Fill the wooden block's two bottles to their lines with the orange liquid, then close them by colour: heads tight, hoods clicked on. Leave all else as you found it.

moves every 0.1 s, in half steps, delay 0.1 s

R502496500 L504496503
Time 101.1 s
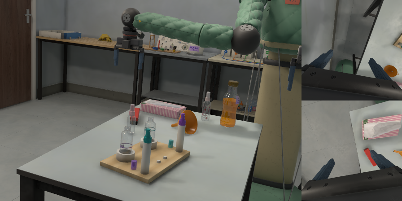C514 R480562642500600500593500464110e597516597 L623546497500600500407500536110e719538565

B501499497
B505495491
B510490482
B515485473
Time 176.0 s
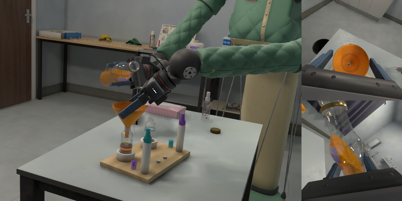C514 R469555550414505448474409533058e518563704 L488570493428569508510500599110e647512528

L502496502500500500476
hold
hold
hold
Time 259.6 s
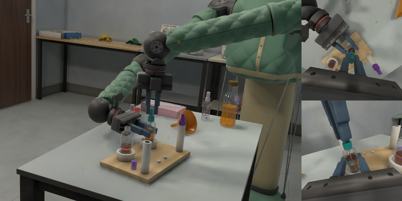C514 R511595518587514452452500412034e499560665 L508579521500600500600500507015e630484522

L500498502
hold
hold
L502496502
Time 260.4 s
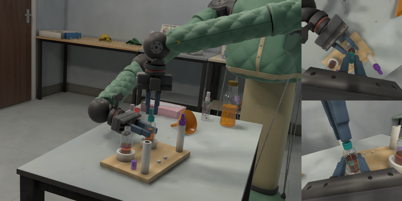C514 R511595518587514452452500412034e499561665 L508579521500600500600500506015e630485522

L502510502e477520509
L502516502e479520509
L502518502
L502522502
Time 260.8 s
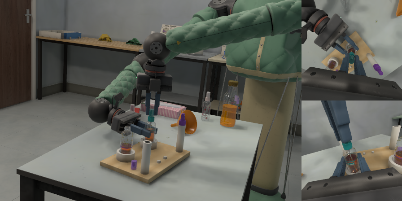C514 R511595518587514452452500412034e500560664 L508580521500600500600500507015e629484522

L502524502
hold
hold
L502520502
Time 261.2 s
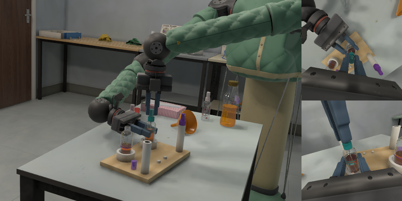C514 R511595518587514452452500412034e500560664 L508580521500600500600500507015e629484522

L502516502
L502508502
L502500502
L502496502
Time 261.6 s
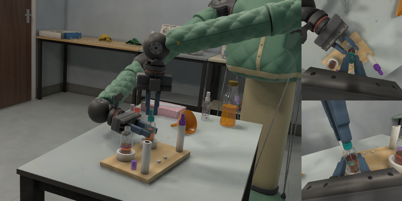C514 R511595518587514452452501412034e500560664 L508580521501600500600499506015e629484522

L502492502
hold
hold
R492492511500504500525 L503494505
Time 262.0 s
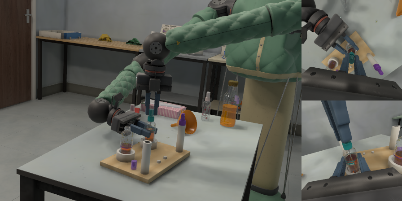C514 R511595518587514452452500412034e499560664 L508579521500600500600500507015e630484522

R479488521500508500500 L502498502500500500518
R453478536500514502500
R427470542500518500500 L502498500
R411466528500522500500 L502488502
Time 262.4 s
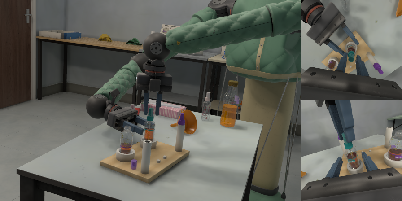C514 R503591524582514445444500417059e494561675 L508579521500600501600500506033e630484522

R406470505500524500500e485484504 L502478502
R418480466498526500500e503480462 L506460499500498500500e491492505
R432492434500526500500 L514444498500496500507e500478502
R464502412500524500500 L531428494500488500500
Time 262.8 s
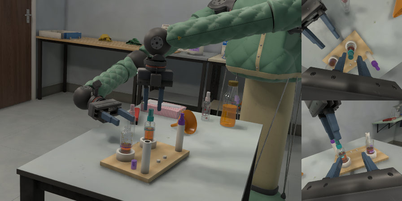C514 R485588518572514432431500428059e492557673 L509572521500600500600500508040e632480521

R484508409500522502500 L552430491500480500500
R500510427500518502500 L575450486500474500500
R507506452500512500500 L587480484500470500500e564492479
R505504478500506500500 L583516483500470500500e555508481
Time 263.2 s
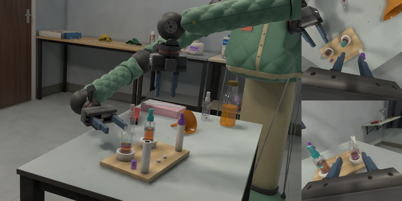C514 R482590504563514423422500437059e499556661 L522563518500600500597500525040e645473517

L568536489500474500500e540522485
L549544495500480498500e521530491
L527530498500486500500e503526496
L512516500
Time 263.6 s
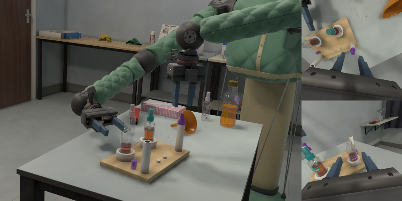C514 R483590503562514423422500437059e500556659 L533571516500600500592500539040e654475514

hold
L499496504
hold
hold
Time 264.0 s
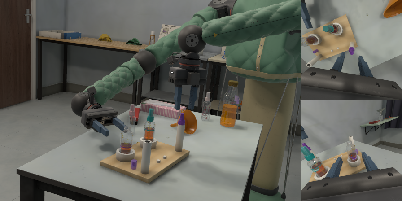C514 R483590503562514423422500437059e499556660 L534571516500600500592500540040e655475514

hold
R499496504 L500498502
hold
L499496504
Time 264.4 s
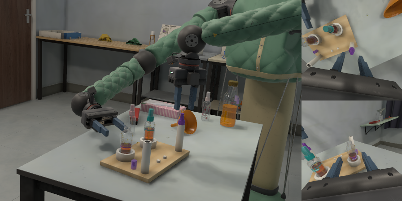C514 R483590503562514423422500437059e499556660 L533572516500600500592500540040e655475514

L499496504
hold
hold
hold
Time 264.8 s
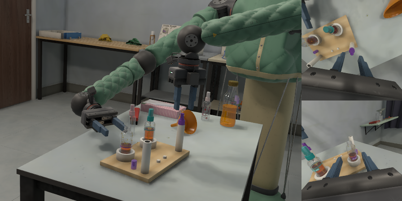C514 R483590503562514423422500437059e499556660 L533571516500600500592500540040e654475514

hold
hold
hold
hold
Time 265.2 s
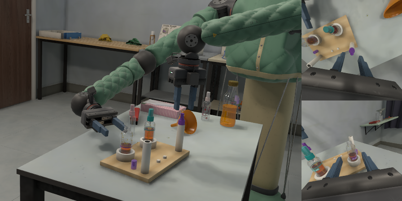C514 R483590503562514423422500437059e499556660 L533572516500600500592500540040e654475514

R504498499 L500502502
R511500491 L499508504
R521504479 L499518504
R530506470 L499526504
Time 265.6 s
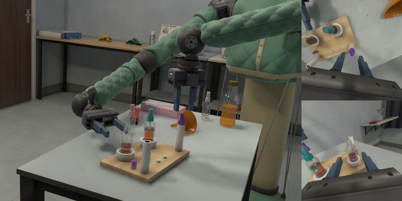C514 R484591500562514423422500437059e501556657 L533574516500600500592500540040e654477514

R535506466 L501530504
R533506468 L501532504
R528504474 L501530504e473526504
R523504479 L499524504500500498500
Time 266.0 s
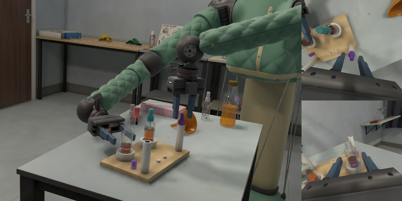C514 R491594493562514423422500437059e507556649 L533581516500600500592500540040e653480514

R514500488 L499516504
R511498493 L499510504
R504496501
L500498502
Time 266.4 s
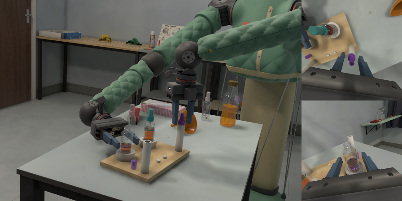C514 R493595490562514423422500437059e510555646 L533584517501600501592499540040e651481514

hold
R501494504500500500473 L500496502500500500476
hold
hold
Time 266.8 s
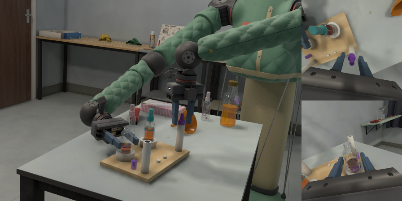C514 R493595490562514423422500437035e510555646 L533584516501600501592499540023e651482514

hold
hold
R501494506500500500497
L501498504500500500493
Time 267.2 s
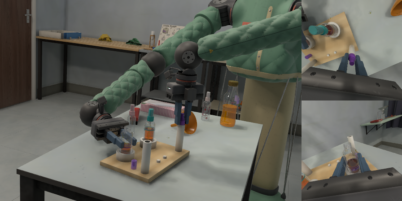C514 R493595490562514423422500437035e510555646 L533584516501600501592499540021e651482514

L501498504500500500504
hold
L500498502
hold
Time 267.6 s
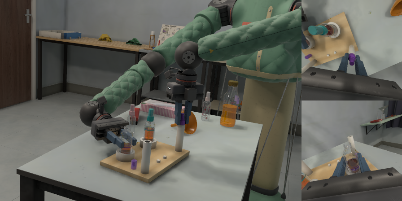C514 R493595490562514423422500437035e510555646 L533584517501600501592499540020e652482514

hold
hold
L500490502
L500480502
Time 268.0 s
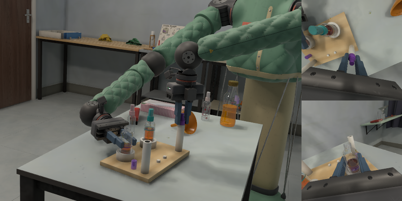C514 R493595490562514423422500437035e510555646 L533583516501600501592499540020e652482514

L500460502
L501440504e494482503
L500414502e497470504
L500402502e499468504
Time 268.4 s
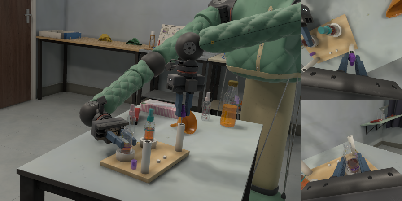C514 R493595490562514423422500437035e510555646 L533573516500600501592499540020e654476514

L498404502500498500500e495468505
L494420499500494500500
L479442493500482500500
L462466483498468500500
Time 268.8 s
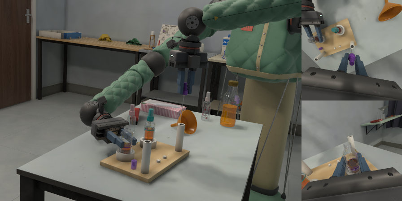C514 R493594490562514423422500437035e510555646 L531556515500600501589500545020e654468515

L443486472498450498500e425510520
L425496459498434500500e406520525
L415502456498426500500e397526532
L414504454498422502500e390530537
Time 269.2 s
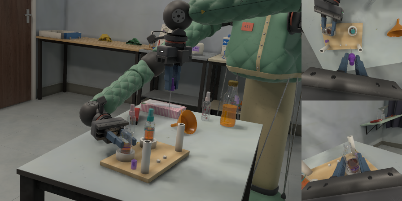C514 R493595490562514423422500437035e510555646 L517555507501600501562499578020e640469519

L412506453498420502500e381538544
L414504454498420502500e378546550
L419504457498426500500e379550558
L429504462498434500500
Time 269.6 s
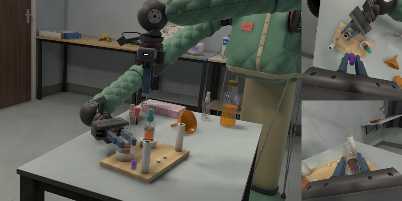C514 R493595490562514423422500437035e510555646 L499557497501600501511499599020e620473528

L449502473498452502500
L466500483498468502500
L487498492498484500500
L498498500500494500500
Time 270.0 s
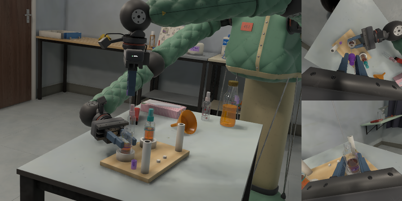C514 R493595490562514423422500437035e509555646 L490558493501600501485500599020e610478534

hold
hold
L502496502
hold
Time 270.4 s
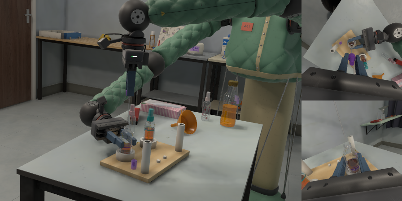C514 R493595490562514423422500437035e510555646 L491558493501600501485499599020e610478533

hold
hold
hold
L501500504
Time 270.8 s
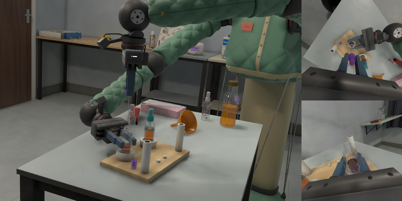C514 R493595490562514423422500437035e510555646 L491558493501600501485499599020e610478533

L499504504498500502500
L499512506
L499520504
L502538502
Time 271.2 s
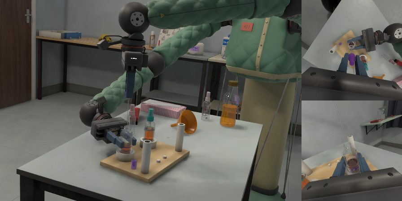C514 R493595490562514423422500437035e510555646 L490561494500600500485500599020e610479533

L504554501e463558521
L506566501e465564521
L504566501e464564525
L504558501e466562526
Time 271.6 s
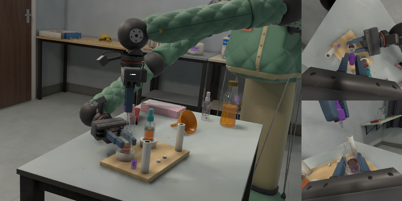C514 R493595490562514423422500437035e509555646 L490574493500600500485500599020e608486534

L504540501
L504524503
L504514503498494500500
L502504502498458500500
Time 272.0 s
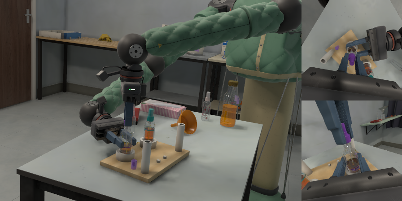C514 R493595490562514423422500437035e510555646 L491581493500600500484500599020e608490534

L502502502500420500500e468530526
L502498502500400502500
L502496500500398502500e466518524
L504496503500398500500
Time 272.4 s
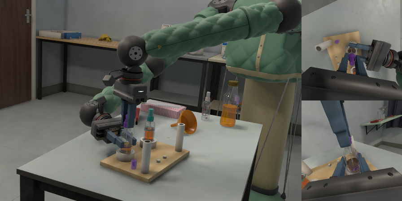C514 R493595490562514423422500437035e509555646 L491582493500600500429500571020e607489535

L501496504500394500500
L501498504500396500500e468524526
L502498502500398502500
L500496502500398502500
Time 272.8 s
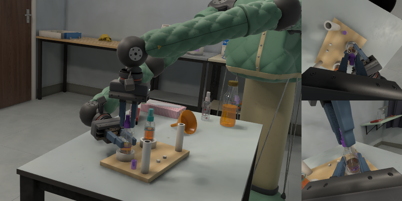C514 R493595490562514423422500437035e509555646 L490582493500600500400500503020e606487536

L500496500500396500500e464530527
L502496500500396500500
L502496500500396500500e466524526
L504498501500398500500
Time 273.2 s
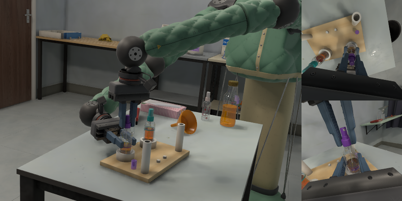C514 R493595490562514423422501437035e510555646 L490582493500600500424500435020e605486537

L504496503498398500500
Re526482461 L503498505498396500500e471522522
L503498505500402502500
L502498502500438502500
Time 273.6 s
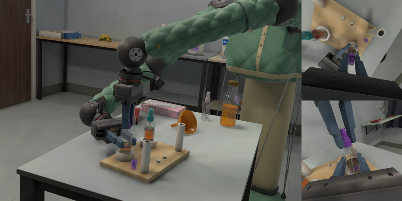C514 R493595490562514423422500437035e509555646 L490582493500600500487500401020e604484537

hold
L502500500
L502500500
hold
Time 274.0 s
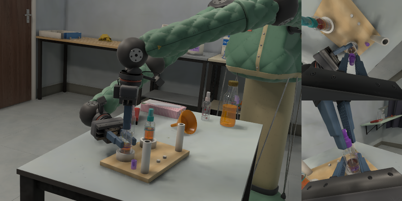C514 R493595490562514423422500437035e509555646 L490583493500600500497500400020e604484537

hold
L502498502498544500500e471538520
L502498502498590500500
L504498503500612500500
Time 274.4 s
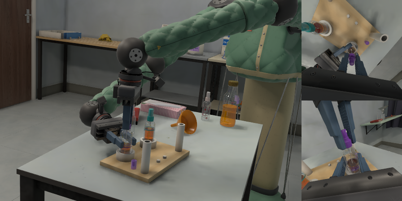C514 R493595490562514423422501437035e510555646 L490583493500600499468499405020e604485537

L504500501500616500500e478546515
L504498501500614500500
L504498503498616500500
L504500503498614500500e478546515
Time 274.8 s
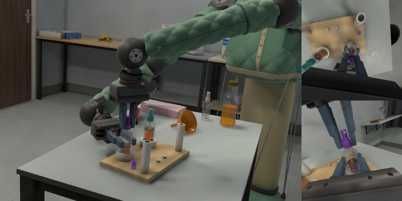C514 R493595490562514423422501437035e510555646 L491583493500600500409500459020e606487536

L504498501498614500500
L502498500498616500500e471540520
L502498500498614498500
L504498501498614500500
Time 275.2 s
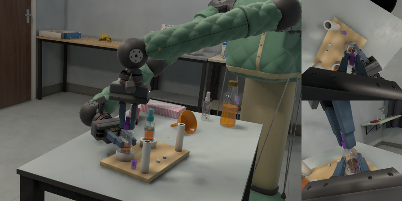C514 R493594490562514423422500437035e510554646 L490583493500600500407500538020e606489536

L504500501498616500500e477540519
L504498501498614500500
L502498500498614500500
L502498500498614500500e473538520
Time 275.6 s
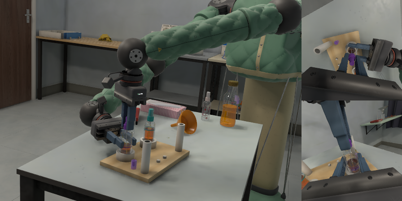C514 R493595490562514423422500437035e510554646 L491583493500600500465500594020e607492535

L504498501498614500500
L504498501498614500500e475534521
L502498500498616500500
L502498500498616500500e473536522
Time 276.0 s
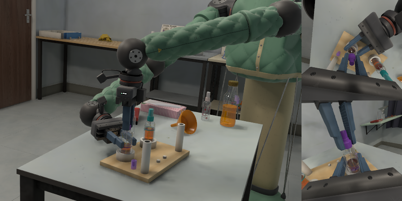C514 R493595490562514423422500437035e510555646 L491583493500600500544500590020e608494534

L502498500498616500500e475534523
L502498500498616502500
L502498500498614502500e471528520
Re523478463 L502498500498614500500
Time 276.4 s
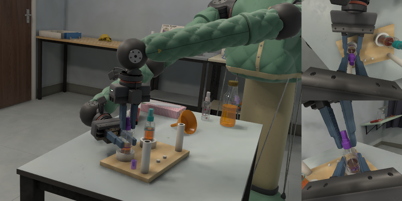C514 R493595490562514423422500437035e510555646 L491583493500600500596500529020e608495534

L502498502498614500500
R501496506 L500500502498612500500e472534524
L500498502500616500500
L500498502500614500500e470532526
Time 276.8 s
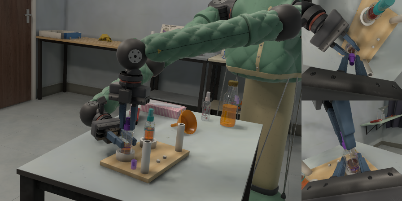C514 R493595490562514423422500437035e509554646 L491584493501600500587499451020e608496534

L502498502500608502514
L502496502500568502500
hold
L502496502
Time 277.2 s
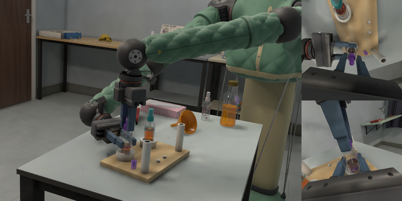C514 R493595490562514423422500437035e509554646 L491584493500600500551500414034e609498534

hold
hold
hold
hold
